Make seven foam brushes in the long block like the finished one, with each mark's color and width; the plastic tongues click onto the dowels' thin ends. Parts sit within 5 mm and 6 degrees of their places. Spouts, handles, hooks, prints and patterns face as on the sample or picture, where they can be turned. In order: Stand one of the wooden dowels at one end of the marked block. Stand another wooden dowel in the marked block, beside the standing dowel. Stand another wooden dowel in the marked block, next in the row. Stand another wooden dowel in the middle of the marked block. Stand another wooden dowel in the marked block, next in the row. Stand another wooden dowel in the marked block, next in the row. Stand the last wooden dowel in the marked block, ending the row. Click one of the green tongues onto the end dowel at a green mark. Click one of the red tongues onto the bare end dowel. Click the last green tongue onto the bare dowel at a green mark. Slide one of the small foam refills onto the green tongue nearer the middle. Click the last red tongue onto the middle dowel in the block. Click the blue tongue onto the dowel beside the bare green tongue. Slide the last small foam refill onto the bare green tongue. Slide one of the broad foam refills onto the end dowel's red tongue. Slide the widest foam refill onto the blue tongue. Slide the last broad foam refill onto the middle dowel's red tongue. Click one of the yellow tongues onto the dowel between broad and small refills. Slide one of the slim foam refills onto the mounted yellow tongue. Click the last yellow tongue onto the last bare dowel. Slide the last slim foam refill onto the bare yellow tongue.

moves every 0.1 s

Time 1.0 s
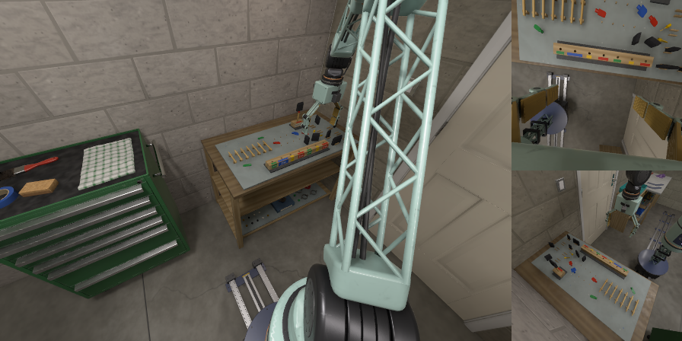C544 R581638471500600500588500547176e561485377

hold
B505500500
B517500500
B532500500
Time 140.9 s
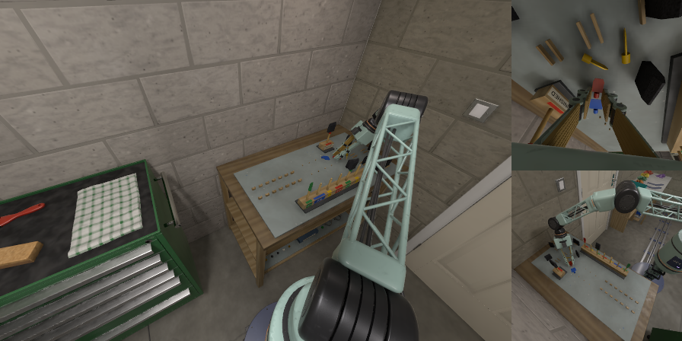C544 R634705497450587503495500400026e621579404

R500490500499501498500
R500486499497502496500
R497480493495504491500
R495476486492506486500
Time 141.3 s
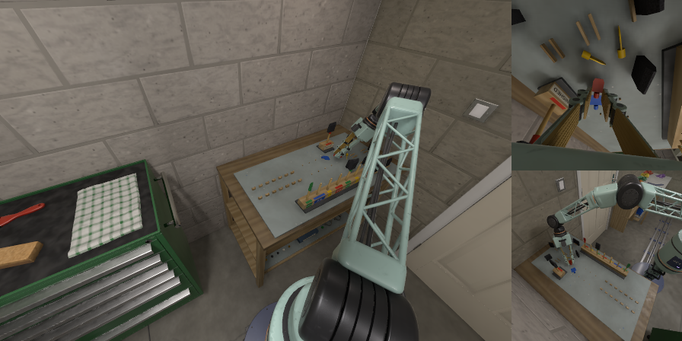C544 R633700496455589502492497400026e618570404

R492473480490507483500
R491472478488507482500
R491473478488506483500
R491473478488506484500
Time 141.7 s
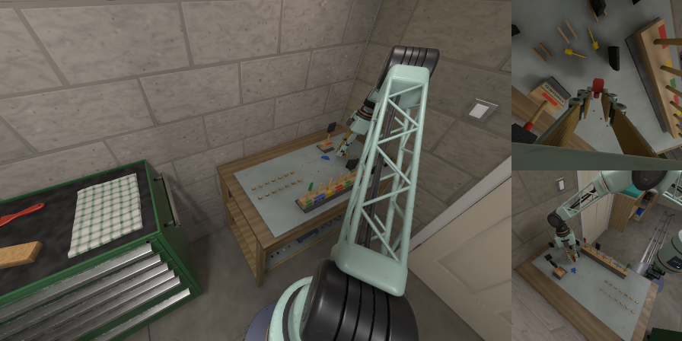C544 R630690488473596495480489403026e605544403

R491474477488507484500
R490474477487507484500
R490473478488507483500
R491475478488507483500
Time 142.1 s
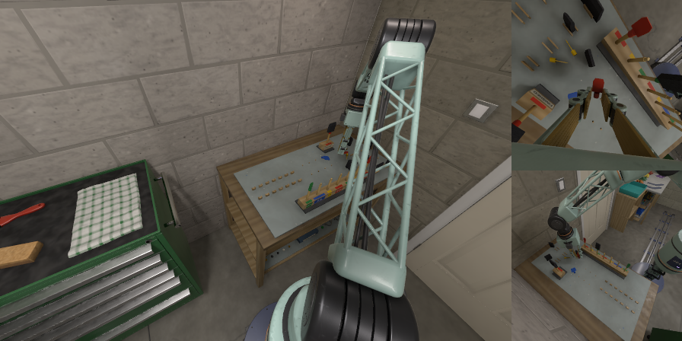C544 R626677478496598481464481409026e592530402

R490477476488507484500
R490480475487507484500
R489484473487507484500
R488487473488507484500
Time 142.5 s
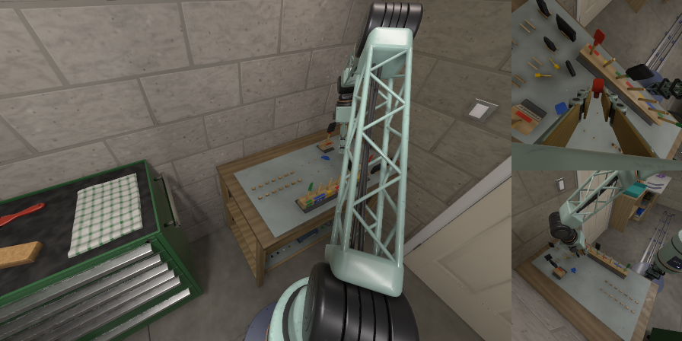C544 R621669467515593466450477416026e580523402

R488491471488508484500
R487494469488508483500
R486498468488508483500
R486499467488508484500
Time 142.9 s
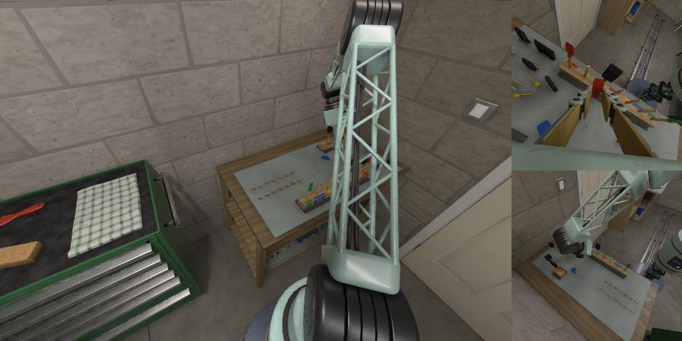C544 R616666454530582451436480426026e570523405

R486500467488508484500
R486500467487508484500
R487500470488508484500
R489503473488508484500
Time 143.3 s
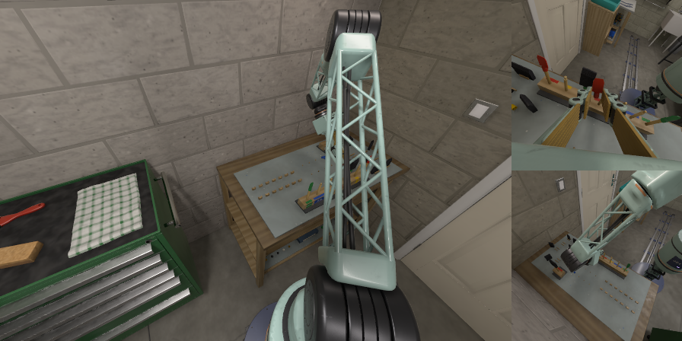C544 R610666440541566436424485436026e562529410

R490504477488508484500
R492507483488508484500
R496511490489508485500
R498513495490507486500
